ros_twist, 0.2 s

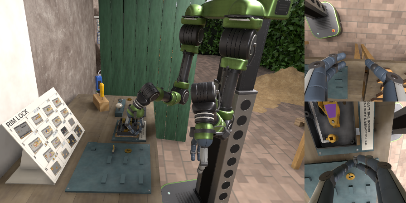R 459 26 64, 0 0 -100, -97 23 0, 7, tips 0 -12 146, 12 13 147, -12 12 147. L 324 466 182, 0 -1 -100, 27 96 -1, 45, tips 0 32 145, 12 -31 146, -12 -30 147. Base. Camera 639 960 616, -25 -89 -37, -97 25 6

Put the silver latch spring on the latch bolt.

right_twist: {linear: {x: 0.049, y: -0.218, z: 0.002}, angular: {x: 0.00, y: 0.00, z: 0.00}}
right_gripper: {position: 0.000}
right_thumb: {thumb_x: 0.000, thumb_y: 0.000, thumb_z: 0.000}
right_index: {index_x: 0.000, index_y: 0.000, index_z: 0.000}
right_middle: {middle_x: 0.000, middle_y: 0.000, middle_z: 0.000}
left_twist: {linear: {x: 0.001, y: -0.001, z: 0.002}, angular: {x: 0.00, y: 0.00, z: 0.00}}
left_gripper: {position: 0.045}
left_thumb: {thumb_x: 0.000, thumb_y: 0.000, thumb_z: 0.000}
left_index: {index_x: 0.000, index_y: 0.000, index_z: 0.000}
left_middle: {middle_x: 0.000, middle_y: 0.000, middle_z: 0.000}
cmd_vel: {linear: {x: 0.000, y: 0.000}, angular: {z: 0.00}}
